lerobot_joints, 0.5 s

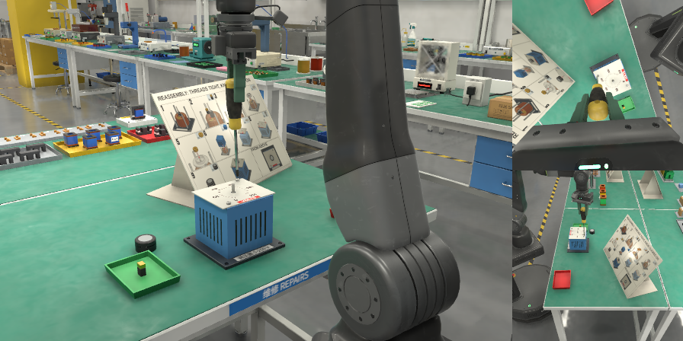R joints 42 22 66 0 91 105, 376 -368 299, 0 0 -100, -55 83 0, 31. Torso joints 347. Base. Camera 86 553 469, 25 -91 -32, -96 -26 1
{"j1.pos": 41.7, "j2.pos": 22.4, "j3.pos": 66.2, "j4.pos": 0.0, "j5.pos": 91.3, "j6.pos": 104.8, "grip.pos": 28, "t1.pos": 347.4, "forward.pos": 0.0, "left.pos": 0.0, "turn_left.pos": 0.0}

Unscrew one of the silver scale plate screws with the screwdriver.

{"j1.pos": 41.7, "j2.pos": 22.6, "j3.pos": 67.4, "j4.pos": 0.0, "j5.pos": 89.7, "j6.pos": 113.8, "grip.pos": 19, "t1.pos": 347.1, "forward.pos": -0.2, "left.pos": 0.1, "turn_left.pos": 0.0}
